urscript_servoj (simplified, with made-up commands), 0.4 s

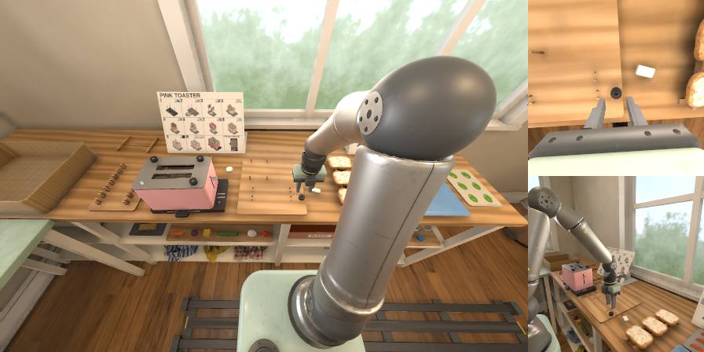R joints 2 14 0 127 0 38 -2, 423 -14 900, 0 0 -100, -1 -100 0, 38. Torso joints 474. Base. Camera 9 150 1481, 64 0 -77, 0 -100 0
servoj([0.0401, 0.2528, 0.0012, 2.2222, 0.0066, 0.6675, -0.0358])
rq_move(167)
set_torso([0.474])
set_base([0.000, 0.000, 0.0000])

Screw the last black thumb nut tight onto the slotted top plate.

servoj([0.0385, 0.2831, -0.0003, 2.2336, 0.0040, 0.6246, -0.0316])
